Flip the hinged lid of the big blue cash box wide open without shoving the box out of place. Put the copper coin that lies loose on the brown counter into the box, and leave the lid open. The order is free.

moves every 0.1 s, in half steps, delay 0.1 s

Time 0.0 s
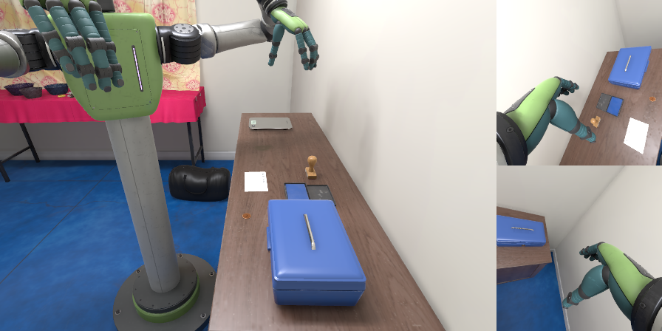C528 R445512347500600499576499435096t515488623i521606624m504606625r487607622l472604602e358515366 L525523442500600500424500565096t515512623i521394624m504394625r487393622l472396602e520504539

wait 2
Li501500500r500511501l500502501
Li502500500m501500500r500542494l502524507
Li502500500m502500500r502563467l506554496
Lr503549448l507560468
Lr502521458l505536455
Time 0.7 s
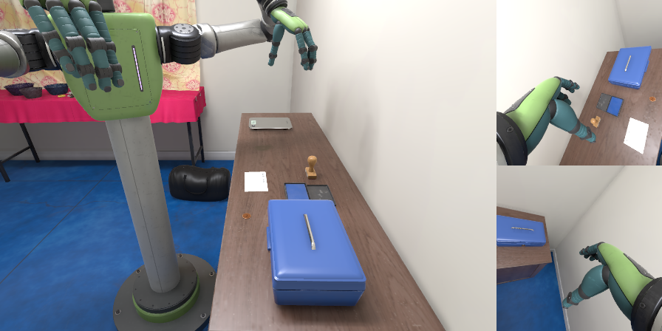C528 R445512347500600499576499435096t515488623i521606624m504606625r487607622l472604602e358515366 L525523442500600500424500565096t515512623i523395624m505394625r488440612l474426609e520504539

Ll501510466
Ll500499485
Lr500500498
Lr500500498l500499497
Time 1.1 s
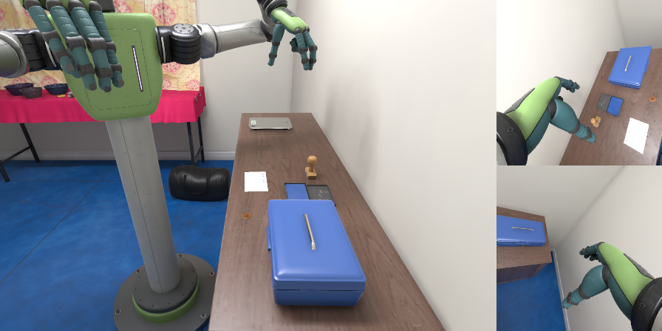C528 R445512347500600499576499435096t515488623i521606624m504606625r487607622l472604602e358515366 L525523442500600500424500565096t515512623i523394624m506394625r490461570l478462562e520504539

Ri501500500r500489501l500498501 Lr500500498
Ri502500500m501500500r500458494l502476507 Lr500500498
Rm502500500r502437467l506446496 Ll501500500
Rm502500500r503451448l507440468 Lr500499499
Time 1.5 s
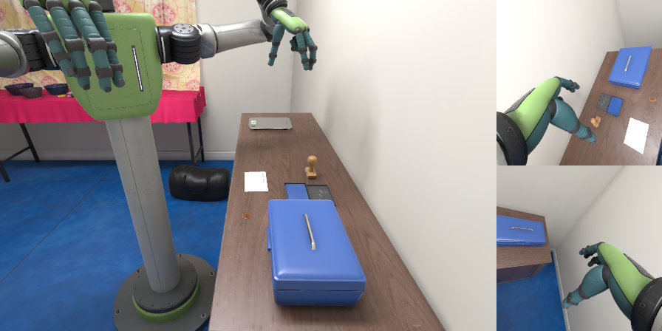C528 R445512347500600499576499435096t515488623i523605624m505606625r487575619l473587608e358515366 L525523442500600500424500565096t515512623i523394624m506394625r490461567l478461560e520504539

Ri501500500r502479458l505464455 Lr500499499
Rl501490466
Rl500501485
Rr500500498
